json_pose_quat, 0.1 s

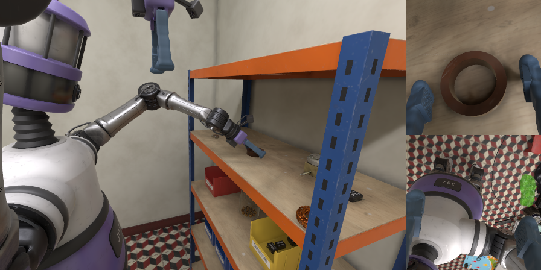R 298 -80 317, 0 0 -100, 0 -100 0, 100. L 690 133 24, 78 -7 -62, -9 -100 0, 96. Camera 244 -479 286, 33 91 -27, 94 -34 1
{"right": {"position": [0.298, -0.080, 0.317], "rotation": [0.000, 1.000, 0.000, 0.000], "gripper": 0.100}, "left": {"position": [0.690, 0.133, 0.024], "rotation": [0.020, 0.899, -0.038, 0.436], "gripper": 0.096}}

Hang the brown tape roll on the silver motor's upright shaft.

{"left": {"position": [0.692, 0.134, 0.021], "rotation": [0.020, 0.898, -0.038, 0.437]}}
